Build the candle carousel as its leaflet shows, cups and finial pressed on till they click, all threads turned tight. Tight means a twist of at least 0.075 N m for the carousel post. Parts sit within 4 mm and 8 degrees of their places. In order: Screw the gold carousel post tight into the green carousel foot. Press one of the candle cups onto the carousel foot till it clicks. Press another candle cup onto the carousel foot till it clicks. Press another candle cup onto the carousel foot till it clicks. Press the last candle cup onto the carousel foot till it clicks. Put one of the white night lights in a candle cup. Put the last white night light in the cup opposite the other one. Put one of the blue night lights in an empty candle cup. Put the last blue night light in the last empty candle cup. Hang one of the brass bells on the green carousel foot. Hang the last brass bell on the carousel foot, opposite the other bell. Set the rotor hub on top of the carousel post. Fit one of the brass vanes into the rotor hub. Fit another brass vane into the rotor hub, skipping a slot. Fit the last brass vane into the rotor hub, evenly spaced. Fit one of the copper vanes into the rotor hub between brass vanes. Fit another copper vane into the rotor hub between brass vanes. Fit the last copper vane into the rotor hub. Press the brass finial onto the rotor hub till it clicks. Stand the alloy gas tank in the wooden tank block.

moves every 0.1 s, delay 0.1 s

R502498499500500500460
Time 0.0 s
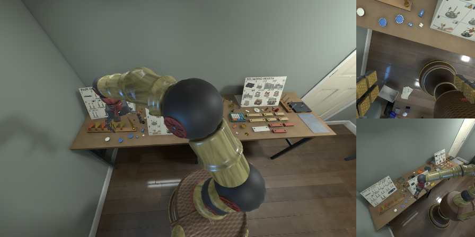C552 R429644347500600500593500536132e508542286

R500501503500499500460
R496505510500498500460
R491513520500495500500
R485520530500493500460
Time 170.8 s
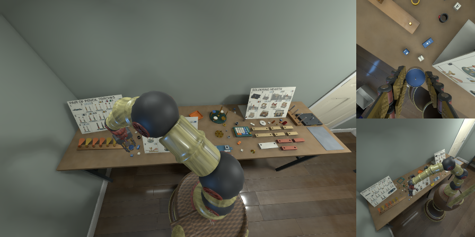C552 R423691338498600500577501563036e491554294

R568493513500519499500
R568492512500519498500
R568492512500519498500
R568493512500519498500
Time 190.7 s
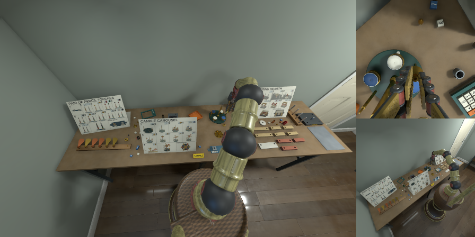C552 R618707436500600501585500448010e578591349

R499504498
R500504498
R499504498
R499503498
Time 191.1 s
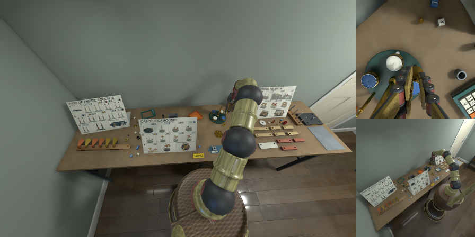C552 R618709436500600501585500448010e578592349

R499503498
R499503498
R499498498
hold
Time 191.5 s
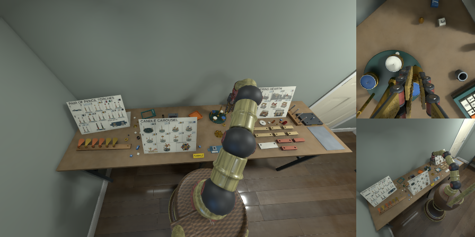C552 R618710436500600501585500448010e578593350

hold
hold
hold
hold
R500498498500500500512
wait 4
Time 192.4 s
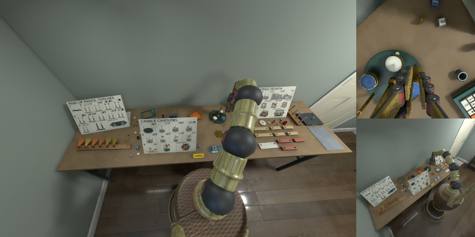C552 R618710436500600501585500448010e578593349

R499498499
hold
hold
hold
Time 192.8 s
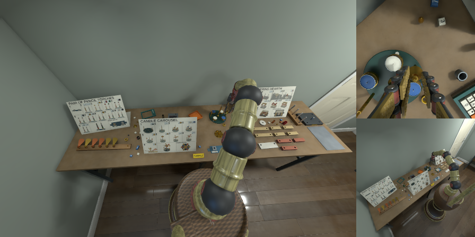C552 R618710436500600501585500448022e578593350

R499491498
R500482498
R500466499
R499452498
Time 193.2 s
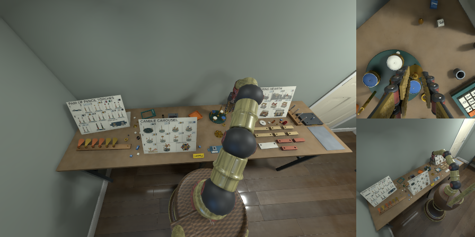C552 R618706436500600501585500448022e578591349

R499440499
R498435499500500500523
R486440500500498501500
R469451501500495501500
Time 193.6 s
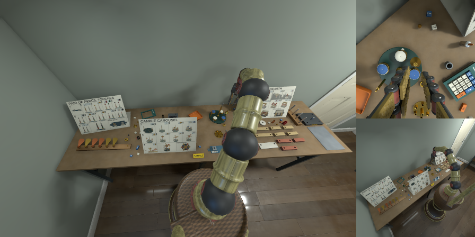C552 R617682436501600502585500448022e576581344

R451471503499493500500
R440492503499492500500
R434506503499491500500
R435509503500490500500
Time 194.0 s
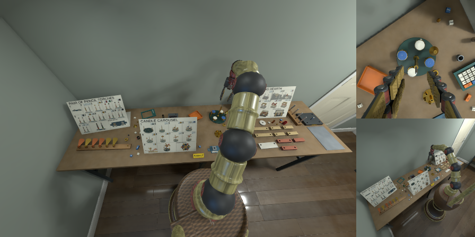C552 R596673438500600501590500457045e566572342

R435507503500490500500
R435508502500490501500
R435508503500490501500
R435508503500491501500
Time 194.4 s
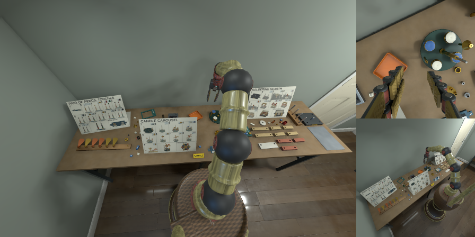C552 R570678439500600501596500471045e554570342

R434508503500491501500
R434508503500490501500
R435508503500490500500
R435508503501491500500
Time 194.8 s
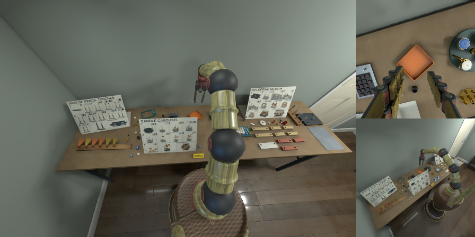C552 R542682442500600500599500484045e542571344

R435509502501491501500
R435508502500490501500
R435507500500490501500
R435509496500491501500
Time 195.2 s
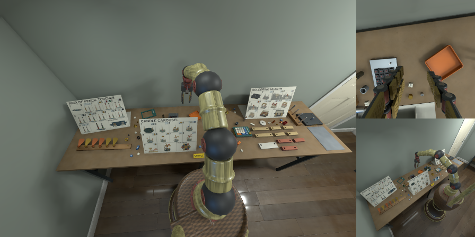C552 R516686443501600500600500498045e529574346

R435509490500491501500
R436508485500490501500
R437508482501490501500
R438508481501490501500
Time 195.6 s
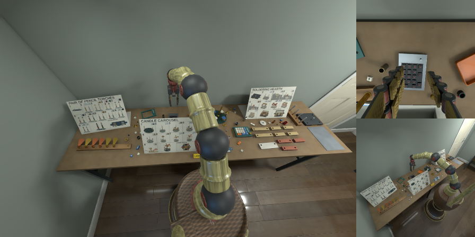C552 R489690439500600500599500512045e517578346

R438509480500491501500
R439509481500491500500
R439509481500490500500
R439508481500490501500
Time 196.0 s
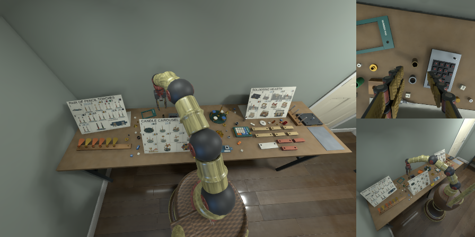C552 R462695432501600501597499526045e503581344

R439508481500491501500
R439508482500491501500
R439508481500490501500
R440509481500490501500
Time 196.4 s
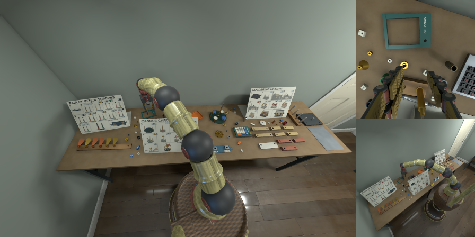C552 R436699425501600500592499539045e490588342

R440508481500491501500
R440508481500491501500
R444510482500491501500
R452511484500492501500
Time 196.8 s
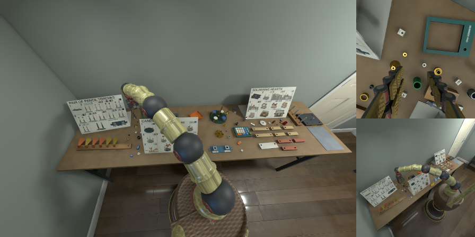C552 R411703417501600500586499551045e476599340

R466514489500493501500
R481517493500495502500
R492517496500497502500
R499512498
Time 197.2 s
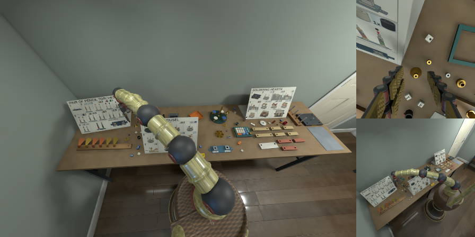C552 R398710413500600500581500559045e468612339

R501507499
R502504499
R502501499501499500500
hold
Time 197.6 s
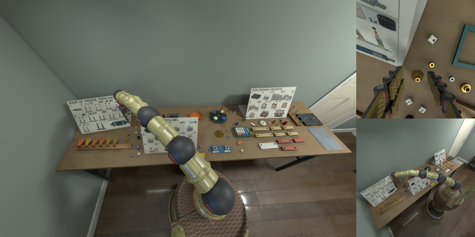C552 R397714413500600500581500559045e467615339

R502497498500500500500
hold
R502498499500500500487
R504500496
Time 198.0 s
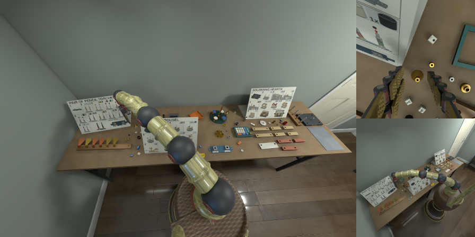C552 R397714413500600500580500559045e467615339

R508503492
R511507489
R513512488
R511514490
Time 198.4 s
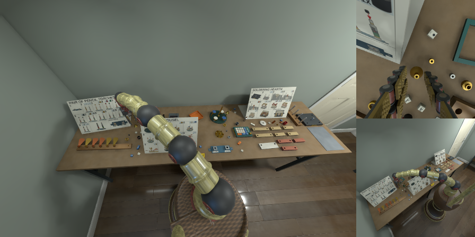C552 R400717410500600500580500560032e468611338

R506512495
R502508498
R502504499
R502501498
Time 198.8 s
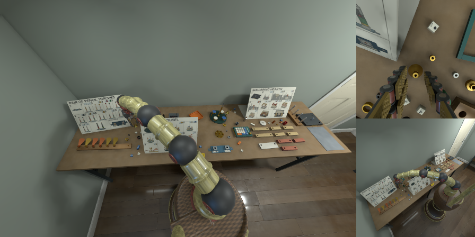C552 R401722409500600500580500560032e468611337

hold
hold
hold
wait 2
R502498499
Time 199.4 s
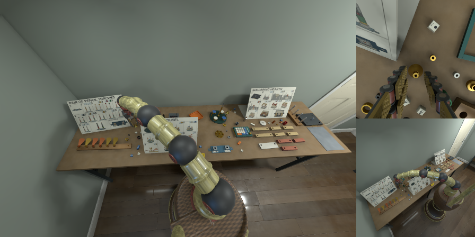C552 R401722408500600500580500560032e468611337

R504498499
hold
hold
hold
R500502500500501501500
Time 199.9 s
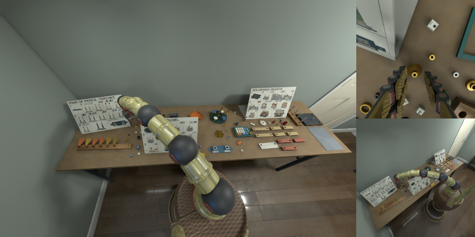C552 R402723408500600500580500560032e468611337

R499507500
R500508500
R500505499500500500475
hold
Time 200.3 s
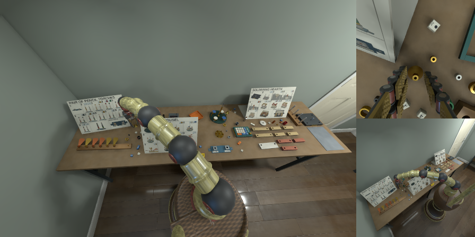C552 R401725409500600500581500559032e468613338

hold
R502498499
hold
hold
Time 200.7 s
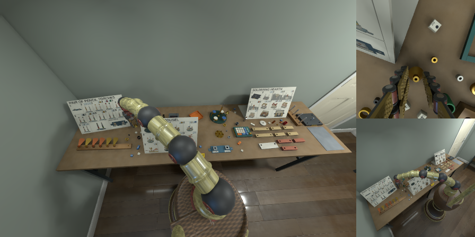C552 R401726409500600500581500559023e468614338

hold
hold
R502496499
R502488499
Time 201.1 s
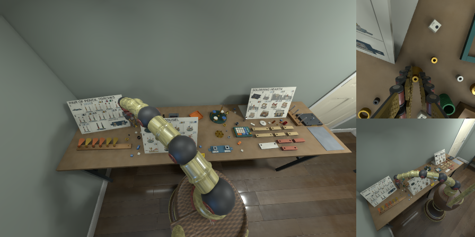C552 R401726409500600500581500559010e468614338

R502477499
R501460499
R503447499
R508437502
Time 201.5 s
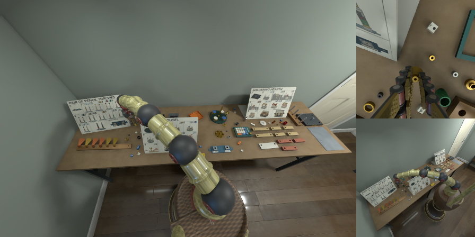C552 R401718408500600500581500559010e469608337

R518439505499501500500
R536455513499504500500
R553475519499507500500
R563491523500509500500
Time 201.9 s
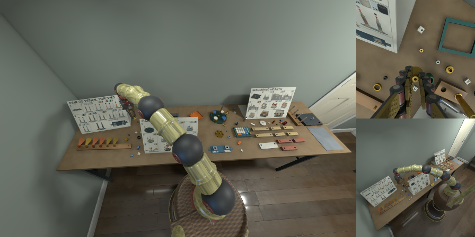C552 R408695412499600500582501557010e475593336

R565496523500508499500
R564497523500508499500
R564497523500508499500
R564497523500508499500
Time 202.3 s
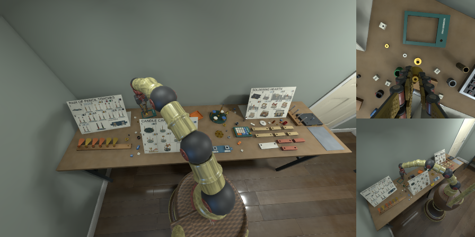C552 R434694421499600500588501547010e488584339

R564497522500508499500
R564498523500508500500
R564497523500508500500
R565498522500508499500
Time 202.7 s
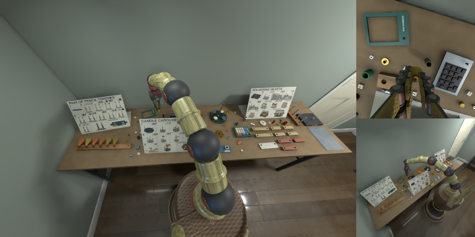C552 R460693431499600500593501536010e501581343

R565498520500508499500
R566498516500508499500
R567498510501508500500
R567497504501508500500
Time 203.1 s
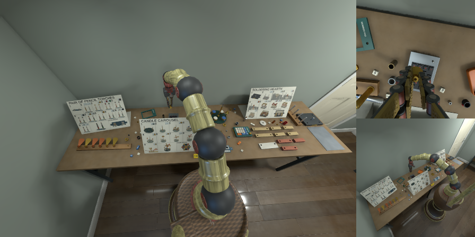C552 R487693439499600499597501525010e514580347

R568497498500508499500
R568497496500507499500
R567499495500507499500
R567498495500508499500
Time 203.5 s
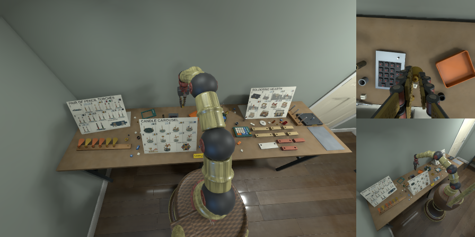C552 R515693440499600500599501514010e528576347

R567498495500508499500
R567497495500508499500
R567498494499508499500
R566498494500508499500
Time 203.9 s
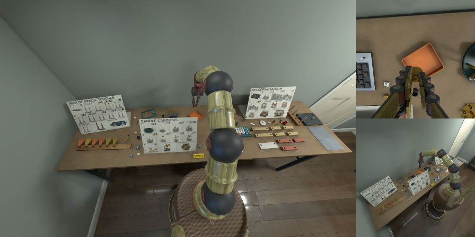C552 R543693438499600500600501502010e541574345

R565498494500508499500
R560498495500507499500
R552499495500506499500
R538504496500505499500
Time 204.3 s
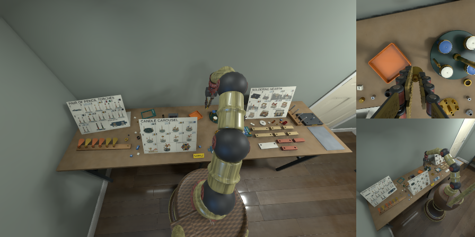C552 R570693436499600500600501491010e554574345

R525508497500504499500
R513510498500503499500
R505509499
R501506499
